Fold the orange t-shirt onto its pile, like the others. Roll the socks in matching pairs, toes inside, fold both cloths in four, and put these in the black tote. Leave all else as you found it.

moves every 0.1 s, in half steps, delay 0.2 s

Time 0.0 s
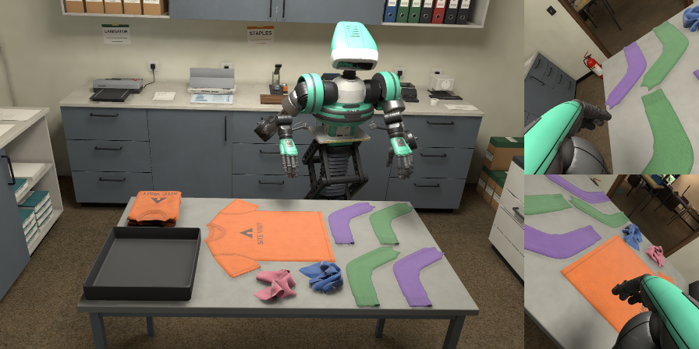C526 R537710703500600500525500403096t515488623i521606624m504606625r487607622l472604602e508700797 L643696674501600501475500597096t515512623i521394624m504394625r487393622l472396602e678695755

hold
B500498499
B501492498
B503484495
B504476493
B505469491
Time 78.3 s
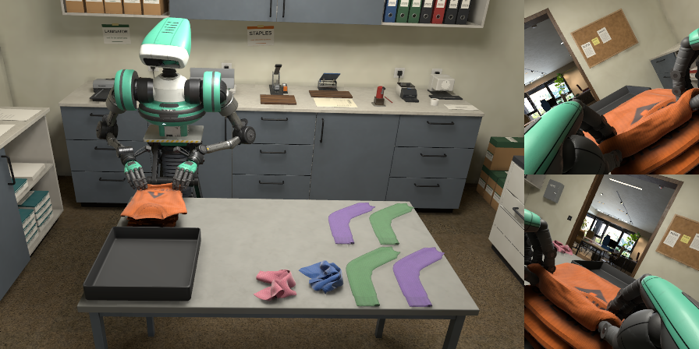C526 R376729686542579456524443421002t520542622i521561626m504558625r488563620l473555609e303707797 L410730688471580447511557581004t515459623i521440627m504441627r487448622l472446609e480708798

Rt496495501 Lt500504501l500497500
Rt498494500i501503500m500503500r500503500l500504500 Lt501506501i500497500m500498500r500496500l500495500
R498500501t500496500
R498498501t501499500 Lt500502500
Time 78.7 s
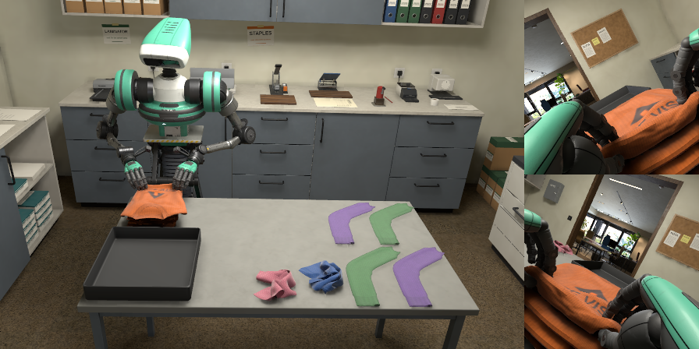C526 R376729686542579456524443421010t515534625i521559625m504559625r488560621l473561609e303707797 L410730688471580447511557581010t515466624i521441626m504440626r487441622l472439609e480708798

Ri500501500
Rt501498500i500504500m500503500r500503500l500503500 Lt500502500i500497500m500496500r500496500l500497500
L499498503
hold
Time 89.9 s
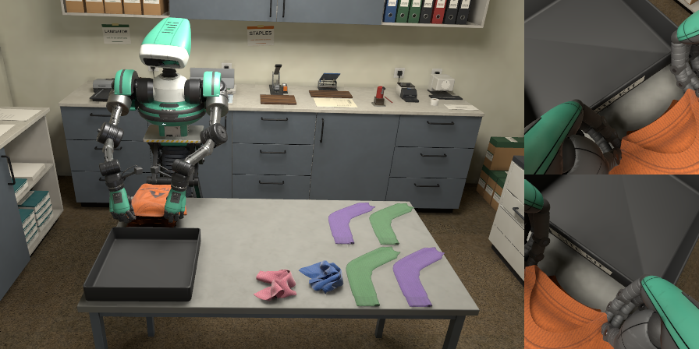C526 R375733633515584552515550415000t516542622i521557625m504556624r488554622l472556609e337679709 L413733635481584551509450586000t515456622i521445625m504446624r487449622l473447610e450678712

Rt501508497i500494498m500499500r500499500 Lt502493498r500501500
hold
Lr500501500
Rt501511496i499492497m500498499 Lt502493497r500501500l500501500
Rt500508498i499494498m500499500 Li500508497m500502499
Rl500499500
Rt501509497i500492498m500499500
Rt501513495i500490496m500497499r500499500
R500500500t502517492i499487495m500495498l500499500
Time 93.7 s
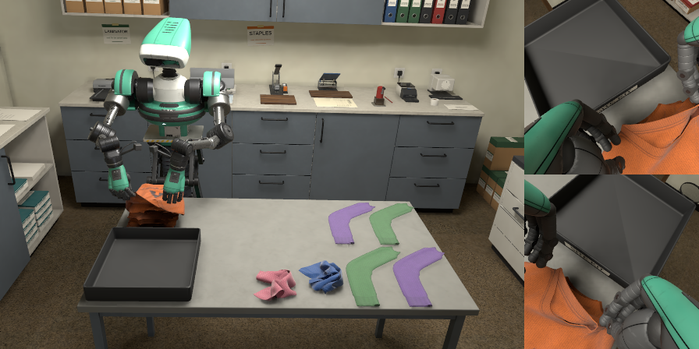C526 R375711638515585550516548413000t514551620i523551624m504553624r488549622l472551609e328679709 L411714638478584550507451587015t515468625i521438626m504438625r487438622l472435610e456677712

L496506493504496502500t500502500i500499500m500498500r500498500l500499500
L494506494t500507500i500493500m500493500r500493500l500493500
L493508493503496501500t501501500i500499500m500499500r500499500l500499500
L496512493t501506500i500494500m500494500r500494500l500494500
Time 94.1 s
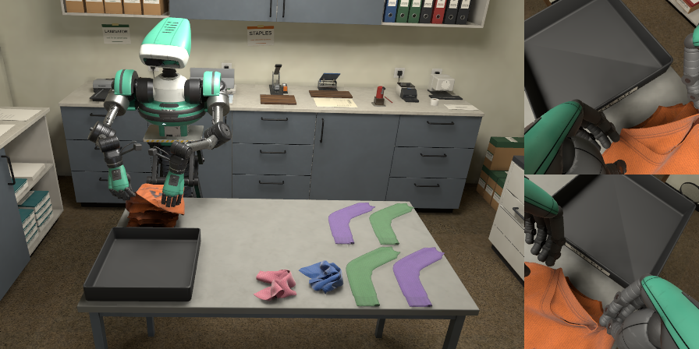C526 R375711638515585550516548413000t514551620i523551624m504553624r488549622l472551609e328679709 L410715637476583551506449586024t514473624i521433626m504433625r487433622l472431610e454675711

L497514495503498501500t500502500i500499500m500499500r500499500l500499500
L498520497t500507500i500494500m500493500r500493500l500494500
L498524497t500502500i500499500m500499500r500499500l500499499
L499528498t500505500i500495500m500495500r500495500l500495499
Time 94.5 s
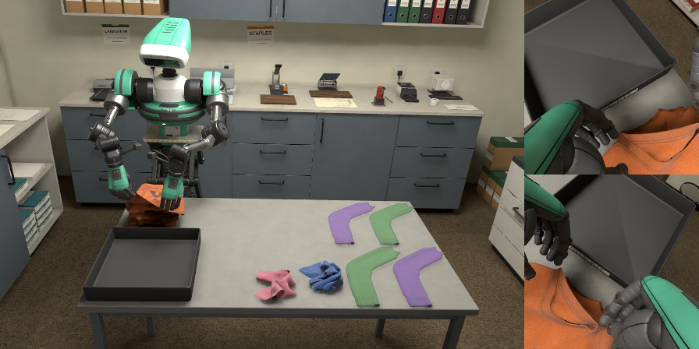C526 R375711638515585550516548413000t514551620i523551624m504553624r488549622l472551609e328679709 L409718635475581553504447584034t515478624i521429626m504429626r487428622l473426610e450673710

L499526498t500501500i500499500m500499500r500499500l500499500
L498524501t500504500i500496500m500496500r500497500l500496500
L498518504502500499500
L497510511504500500500t500502500
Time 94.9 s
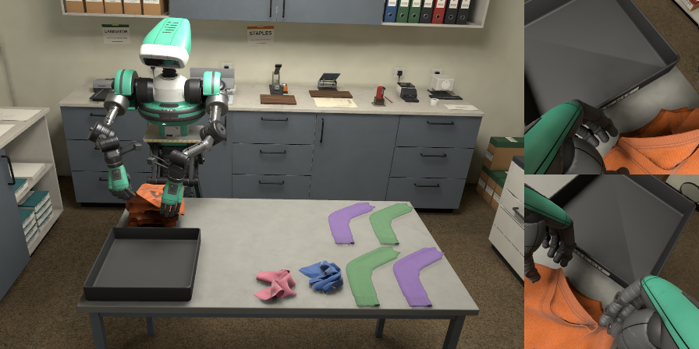C526 R375711638515585550516548413000t514551620i523551624m504553624r488549622l472551609e328679709 L409724635475581553504447584042t515482624i521425626m504424626r487424622l472422609e449674710

L499500517507500500500
L500498519510498501500
L498498520510498501500
L496498521510500501500
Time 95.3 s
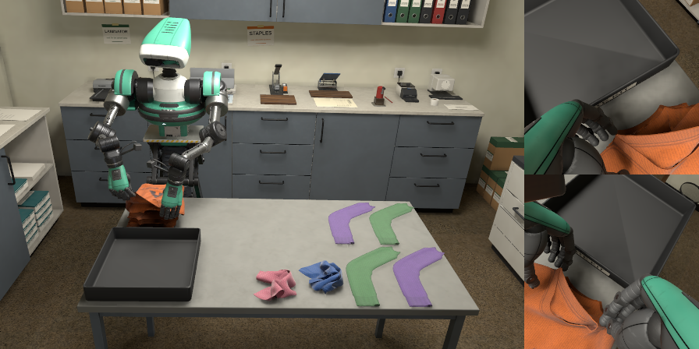C526 R375711638515585550516548413000t514551620i523551624m504553624r488549622l472551609e328679709 L408726637475579556504443582047t515484624i521422626m504422626r487422622l472420609e449675711

L498498520510500501500
L499500514510500501500
L499500510
L499498506503500501500
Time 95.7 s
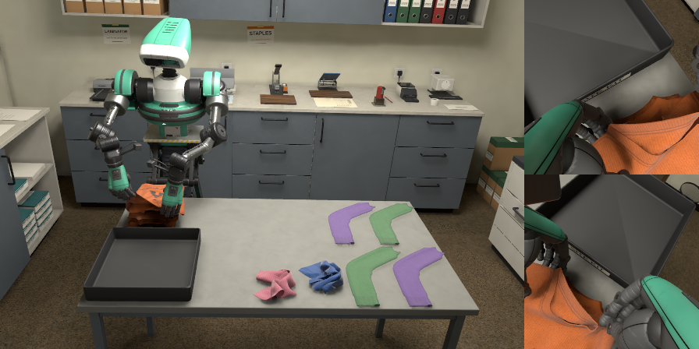C526 R375711638515585550516548413000t514551620i523551624m504553624r488549622l472551609e328679709 L408726641474575561504438578047t515484624i521422626m504422626r487422622l472420609e449676711

hold
hold
hold
hold
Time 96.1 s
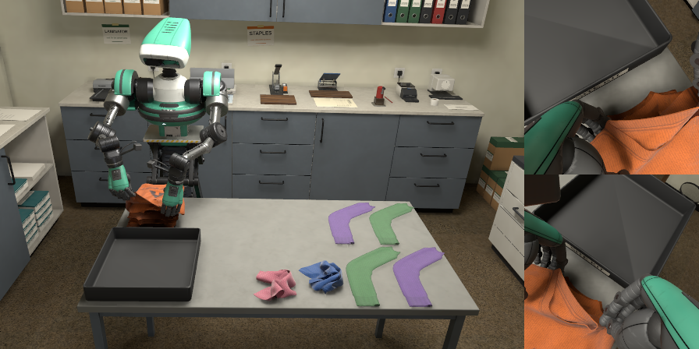C526 R375711638515585550516548413000t514551620i523551624m504553624r488549622l472551609e328679709 L408726643473573563504436576047t515484624i521422626m504422626r487422622l472420609e449676711

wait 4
L500502500t500498500i500502500m500501500r500503500l500504500
L499504498t501492499i500505499m500502499r500506500l500507500
L501504497t500497500i500503500m500503500r500503500l500502500
L501502497t500497500i500503500m500502500r500504500l500504500
L502504499t500489498i500507499m500504499r500504500l500504500
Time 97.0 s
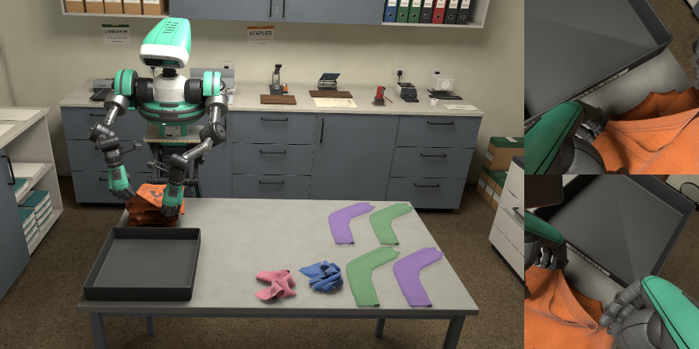C526 R375711638515585550516548413000t514551620i523551624m504553624r488549622l472551609e328679709 L408726642473573563504436576039t515479624i521426625m504424625r487427622l472425609e449676711

Lt500496500i500505500m500504500r500504500l500505500
L499502498t500498500i500504500m500505500
L500502496t500500501i500503500r500504500l500503500
Lt500498501i500503500m500505500l500503500
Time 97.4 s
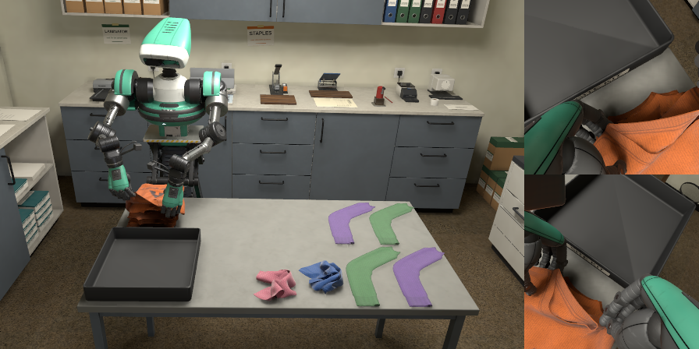C526 R375711638515585550516548413000t514551620i523551624m504553624r488549622l472551609e328679709 L408727642473573563504436576029t515474624i521431625m504428625r487431622l472429609e448675711

L501500497t500497500i500505500m500505500r500505500l500504500
L499500498t500496500m500505500l500503500
L499500498t500495500i500505500m500505500r500504500l500505500
L501500497m500505500
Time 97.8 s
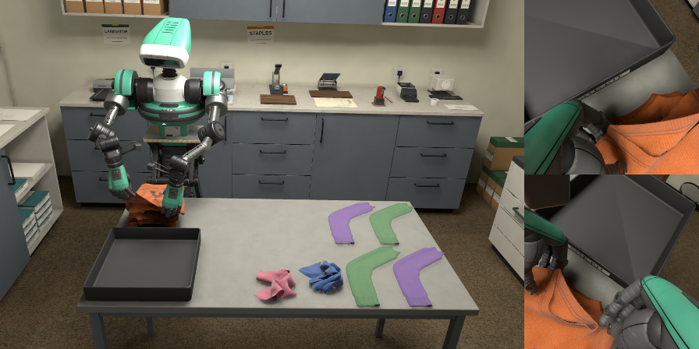C526 R375711638515585550516548413000t514551620i523551624m504553624r488549622l472551609e328679709 L408727641473573563504436576023t515472624i521435625m504434625r487435622l472433609e447674710

L501500497t500496499i500503499m500501500r500505500l500506500
L501500497t501486496i499508498m500504499r500506500l500506500
L501500497t500496500i500504500m500504500l500504500
hold
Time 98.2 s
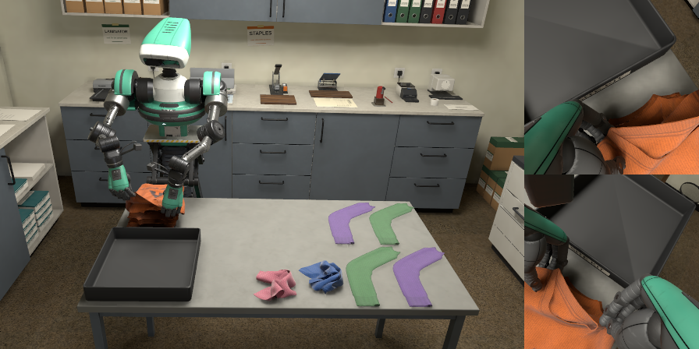C526 R375711638515585550516548413000t514551620i523551624m504553624r488549622l472551609e328679709 L408728640473573563504436576009t516464623i521442624m504438625r487441622l472440609e446673710

L501500497t499502502i500502501m500504501r500504499l500503500
L500498496t500498500i500504500m500505500r500506500l500505500
Lt500496500i500505500m500505500l501505500
L499496498t500495500i500505500m500506500r500506500l501505500
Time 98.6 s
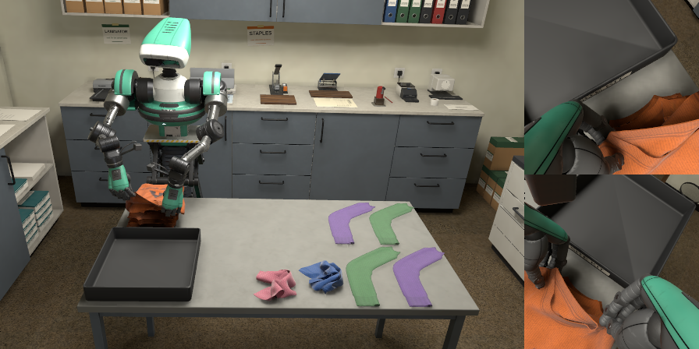C526 R375711638515585550516548413000t514551620i523551624m504553624r488549622l472551609e328679709 L408728640473573563504436576003t515462624i521445625m504444626r487446622l472444609e445672709

Li500505500m500505500r500505499l500505500
Lt500493500i500507499m500506500l500504500
Li500505498m500504499
L500498500t501482494i499511496m501505497
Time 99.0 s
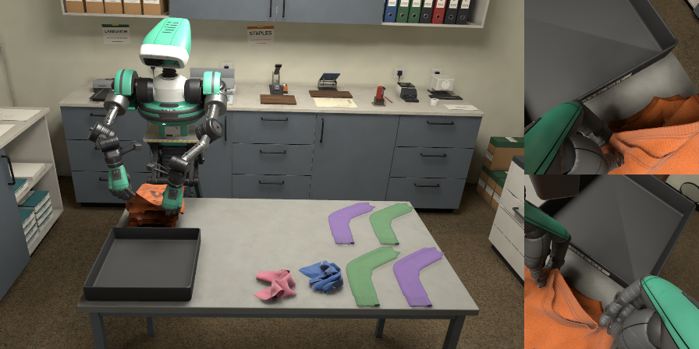C526 R375711638515585550516548413000t514551620i523551624m504553624r488549622l472551609e328679709 L408727639473573563504436576000t515462626i521448626m504449626r487453621l472450609e445671709

Lt503471487i498517493m501508495
Lt504464482i497522491m501511494
Lt505465482
hold
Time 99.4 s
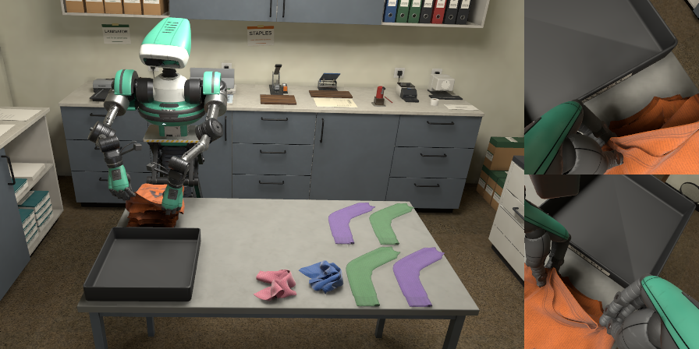C526 R375711638515585550516548413000t514551620i523551624m504553624r488549622l472551609e328679709 L408727639473573563504436576000t513461626i518447626m503450626r487453621l472451609e445671709

hold
hold
L501492502497500499500
L502486503494502499500
L503480505493504497500
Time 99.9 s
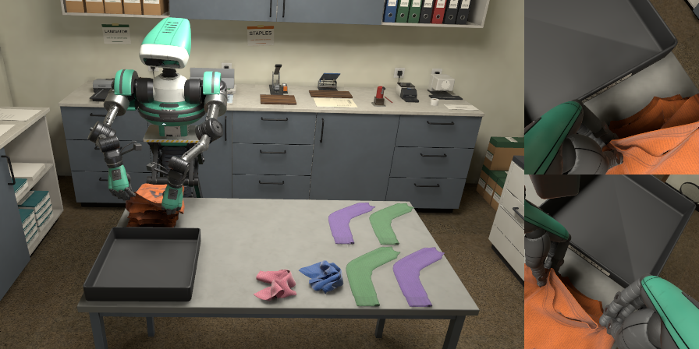C526 R375711638515585550516548413000t514551620i523551624m504553624r488549622l472551609e328679709 L408727639473573563504436576000t514460625i521448626m502451625r487453621l472451609e445671709

L503474505492504498500
L504472507490504499500
L504472507490504499500
L504472507492504498500
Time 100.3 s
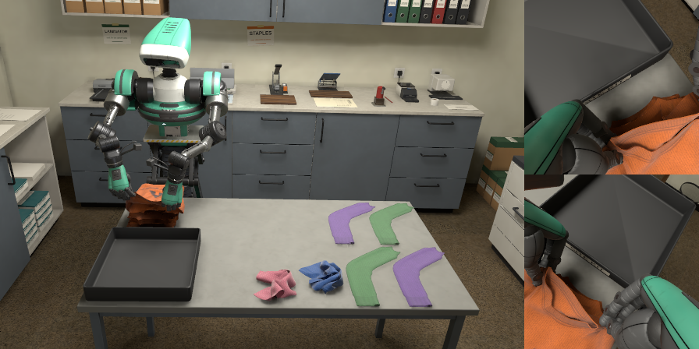C526 R375711638515585550516548413000t514551620i523551624m504553624r488549622l472551609e328679709 L409722640476577559505440580000t514460625i521448626m502451625r487453621l472451609e451676711

L501472506493504500500
L503472505493504500500
L503474505492504498500
L503478505492504498500e520498502
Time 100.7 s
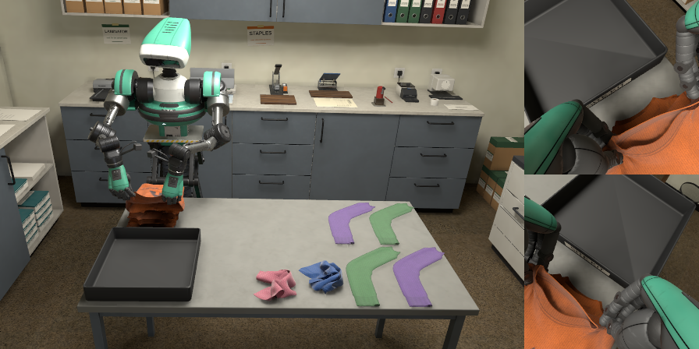C526 R375711638515585550516548413000t514551620i523551624m504553624r488549622l472551609e328679709 L409717641479581554507446584000t514460625i521448626m502451625r487453621l472451609e455678713

L502484503e519494500
L501490502498502501500e511494498
hold
hold
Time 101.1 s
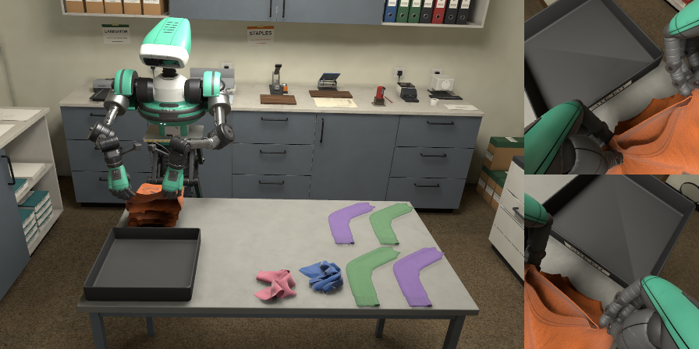C526 R375711638515585550516548413000t514551620i523551624m504553624r488549622l472551609e328679710 L410713642481584551508450586000t514460625i521448626m502451625r487453621l472451609e458678713

hold
hold
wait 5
R500492504497500499500 L500492504497500499500
R501484509 L499484510496500500500
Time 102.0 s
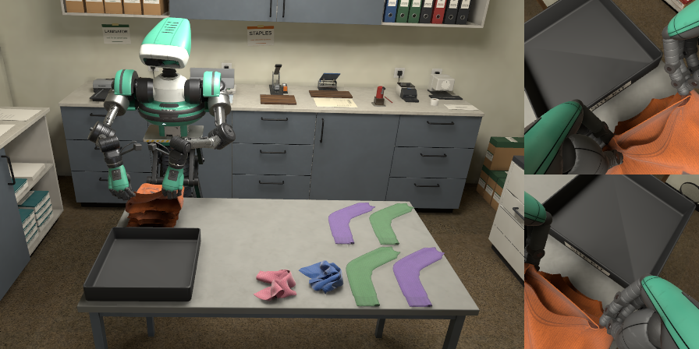C526 R375711638515585550516548413000t514551620i523551624m504553624r488549622l472551609e328679709 L410713642481584551509450586000t514460625i521448626m502451625r487453621l472451609e458678713

R499476514494500499500 L501476513494500501500
R502470518494500499500 L502472518493500500500
R501468521494500499500 L503470520493500500500
R501470521494500499500 L501472521492500502500
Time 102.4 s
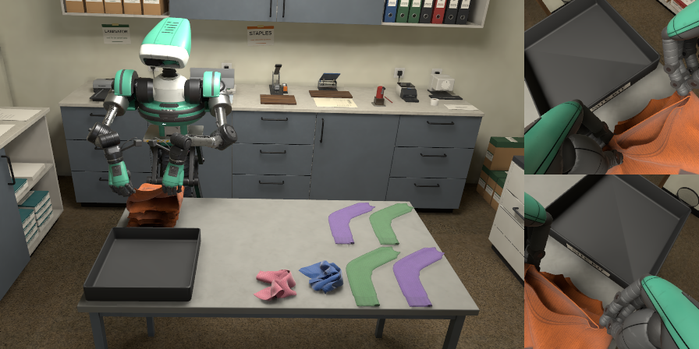C526 R375708640516587547516545412000t514551620i523551624m504553624r488549622l472551609e326680710 L410709644480586548509453588000t514460625i521448626m502451625r487453621l472451609e460679714

R501472521494500499500 L501472521492500502500
R501470521494500499500 L499472522493500500500
R499470522494500499500 L499472522493500500500
R499472522494500499500 L499474522491500501500
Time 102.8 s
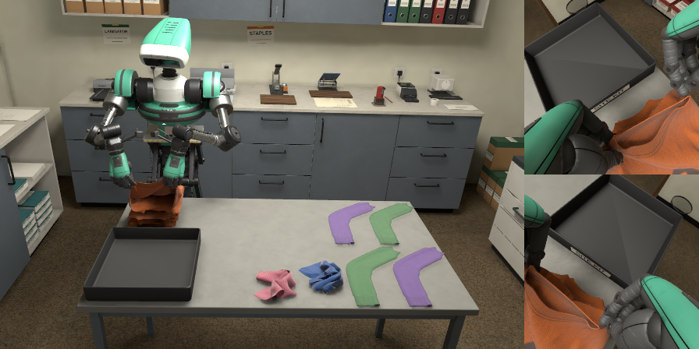C526 R375702644517589543516540410000t514551620i522551624m504553624r488549622l472551609e323682712 L410703648480588542509459591000t514460625i521448626m502451625r487453621l472451609e465681716

R499474524494500499500 L500474523491500501500
R499472524492500498500 L500476523491500501500
R500472526489500497500 L500476526491500501500
R500474526490500499500 L500476526491500501500
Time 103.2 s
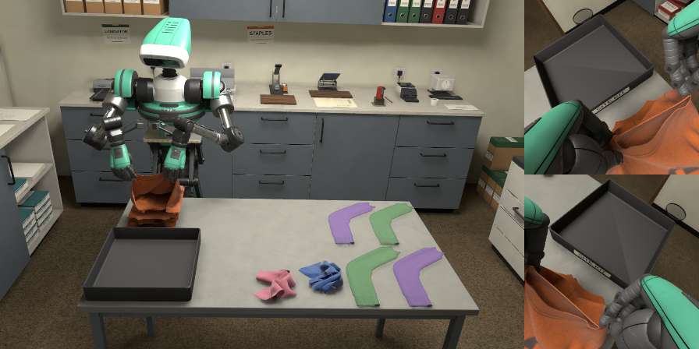C526 R375695650518591537516535408000t514551620i522551624m504553624r488549622l472551609e319684714 L410697653479591535509466594000t514460625i521448626m502451625r487453621l472451609e469683719

R498476527492500498500 L498476527491500501500
R498476527492500498500 L500476526489500502500
R499478529489500497500 L500478526489500502500
R499478529489500497500e471498511 L499480529491500501500
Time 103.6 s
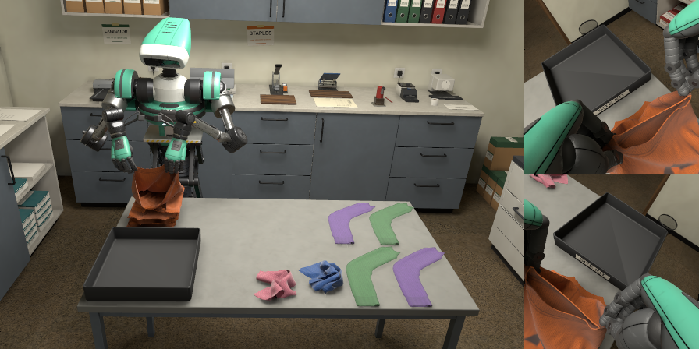C526 R375691655519593531517528406000t514551620i522551624m504553624r488549622l472551609e316686716 L410693658479593529509472596000t514460625i521448626m502451625r487453621l472451609e471684721

R498480532492498498500e463490509 L500480531491500501500
R497478530492500498500e470494509 L499482529491502501500
R498482532490500499500 L499484529491502501500
R498482532490500499500 L500484531489500502500
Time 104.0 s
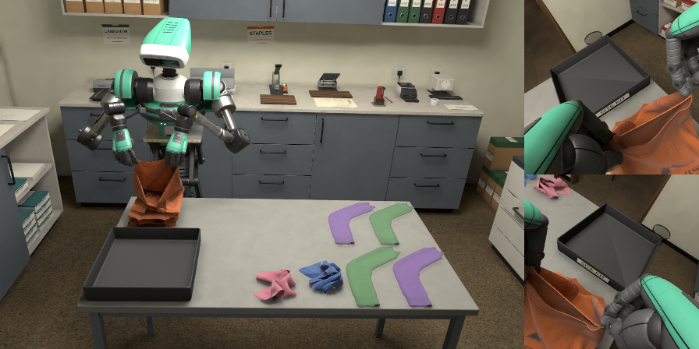C526 R375686661520595523517520403000t514551620i522550624m504553624r488549622l472551609e309686719 L410688664478595521510481598000t514460625i521448626m502451625r487453621l472451609e475687724

R499484533491500496500t505517491 L498484532489500502500
R499486533491500496500e473498514 L498486532491500501500
R498486534490500499500e463486513 L499486533491500501500
R497486533490500499500r500502500l500502500e470490512 L498488532491500501500
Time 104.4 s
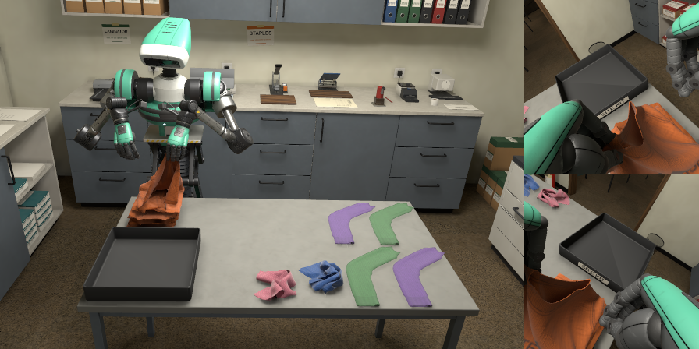C526 R375683667522596516517513402000t514552620i522550624m503553624r488549622l472551609e307687722 L409685670477596514510488599000t514460625i521448626m502451625r487453621l472451609e478688726

R498490527492498498500 L498490527492500502500
R500494519 L500494519496500500500
Rt504511495i498492496m501495498 L501496509497500499500
R501498502500500500500t502502499i499497499m501497499
